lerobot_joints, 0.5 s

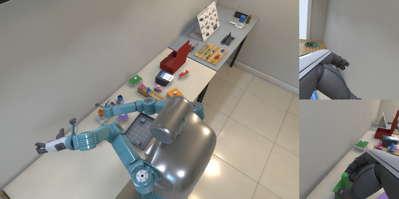R joints 72 -7 -81 38 16 -86 149, 668 -94 123, 59 3 -81, 9 -99 3, 32, tips 14 24 125, 21 70 125, 4 70 125. L joints 85 -22 30 125 -55 -103 28, 478 380 543, 84 -14 -53, -17 -99 0, 96, tips 15 12 123, 21 -106 124, 4 -106 125. Torso joints 384. Base. Camera -112 453 1381, 35 -50 -79, -79 -61 3
{"right_j1.pos": 72.5, "right_j2.pos": -7.5, "right_j3.pos": -81.5, "right_j4.pos": 37.9, "right_j5.pos": 16.3, "right_j6.pos": -86.2, "right_j7.pos": 149.0, "right_grip.pos": 33, "right_thumb_x.pos": 14.5, "right_thumb_y.pos": 23.7, "right_thumb_z.pos": 124.5, "right_index_x.pos": 21.0, "right_index_y.pos": 70.3, "right_index_z.pos": 125.4, "right_middle_x.pos": 3.9, "right_middle_y.pos": 70.4, "right_middle_z.pos": 124.8, "left_j1.pos": 84.8, "left_j2.pos": -22.0, "left_j3.pos": 30.1, "left_j4.pos": 124.5, "left_j5.pos": -55.1, "left_j6.pos": -103.2, "left_j7.pos": 28.5, "left_grip.pos": 100, "left_thumb_x.pos": 15.1, "left_thumb_y.pos": 12.0, "left_thumb_z.pos": 123.1, "left_index_x.pos": 21.2, "left_index_y.pos": -105.6, "left_index_z.pos": 124.2, "left_middle_x.pos": 4.1, "left_middle_y.pos": -106.2, "left_middle_z.pos": 125.3, "t1.pos": 383.6, "forward.pos": 0.0, "left.pos": 0.0, "turn_left.pos": 0.0}

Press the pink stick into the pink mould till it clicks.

{"right_j1.pos": 72.9, "right_j2.pos": 16.2, "right_j3.pos": -80.0, "right_j4.pos": 80.5, "right_j5.pos": 18.5, "right_j6.pos": -103.9, "right_j7.pos": 150.9, "right_grip.pos": 33, "right_thumb_x.pos": 14.7, "right_thumb_y.pos": 23.7, "right_thumb_z.pos": 124.5, "right_index_x.pos": 21.0, "right_index_y.pos": 69.9, "right_index_z.pos": 125.4, "right_middle_x.pos": 3.9, "right_middle_y.pos": 70.2, "right_middle_z.pos": 124.9, "left_j1.pos": 84.6, "left_j2.pos": -22.0, "left_j3.pos": 30.1, "left_j4.pos": 124.6, "left_j5.pos": -55.0, "left_j6.pos": -103.1, "left_j7.pos": 28.5, "left_grip.pos": 100, "left_thumb_x.pos": 15.1, "left_thumb_y.pos": 11.9, "left_thumb_z.pos": 123.1, "left_index_x.pos": 21.2, "left_index_y.pos": -105.6, "left_index_z.pos": 124.3, "left_middle_x.pos": 4.1, "left_middle_y.pos": -106.1, "left_middle_z.pos": 125.3, "t1.pos": 384.4, "forward.pos": 0.0, "left.pos": -0.1, "turn_left.pos": 0.0}
